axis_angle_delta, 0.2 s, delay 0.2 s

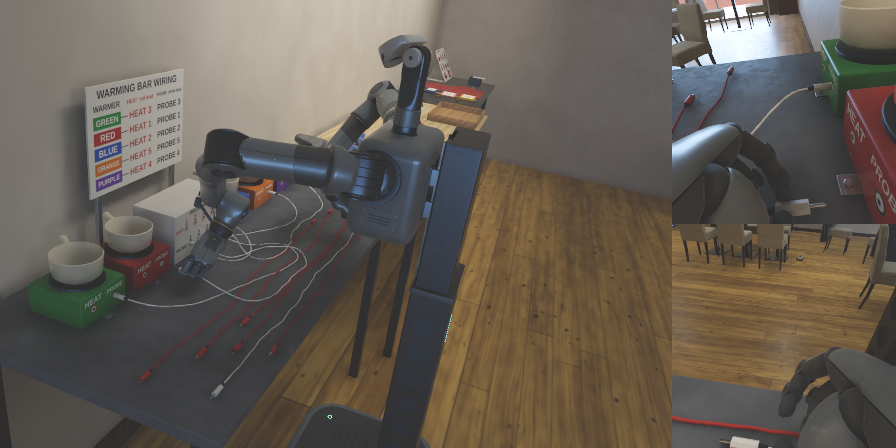R 222 -333 48, 1 -51 -86, -98 18 -12, 9, tips 17 28 107, 25 64 109, 6 44 75, -13 41 66. L 516 226 29, 45 5 -89, 30 -95 9, 0, tips 16 -33 108, 24 -53 110, 6 -45 64, -14 -43 57. Base. Camera -207 1378 827, 25 -88 -41, -93 -33 13

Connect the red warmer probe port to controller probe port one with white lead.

right position: 0.0 0.0 0.0; gripper: 0.9; thumb: 0.0 0.0 0.0; index: 0.0 0.0 0.0; middle: 0.0 0.0 -0.1; ring: 0.0 0.0 0.0
left position: 2.5 0.0 0.1; rotation: 0.00 0.93 -0.37 2.5; thumb: 0.4 -1.3 -0.6; index: -0.1 1.2 -0.8; middle: 0.0 0.0 0.0; ring: 0.0 0.0 0.0
base: 0.0 0.0 0.0
